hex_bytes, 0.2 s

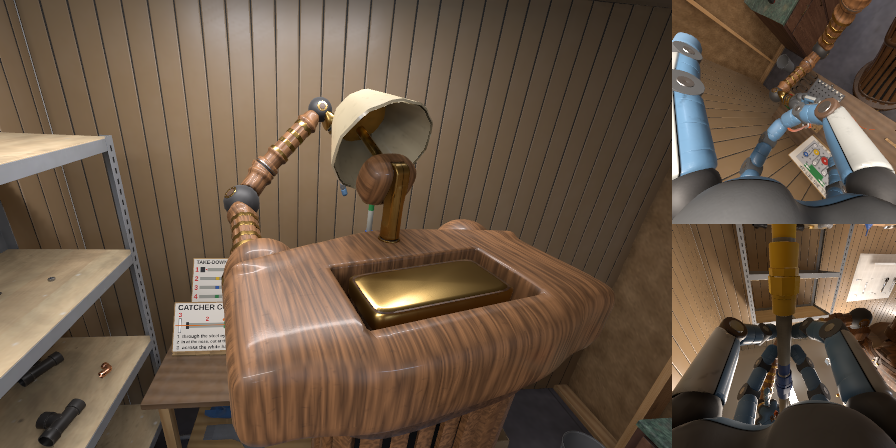R 157 621 1109, -93 -1 -36, 27 -71 -65, 30, tips 0 -25 178, 25 0 178, 1 24 178, -24 -1 178. L 147 262 1117, 70 70 -11, -15 0 -99, 0, tips 0 8 165, 131 0 169, 0 -8 165, -131 0 169. Base. Camera 1127, 2 39 92, 100 -5 0

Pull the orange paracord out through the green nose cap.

79E73F80187178B801EC780080080080080080080080080080080080079073B7EA8468187C7FFF800800800800800800800800800800800800800800800
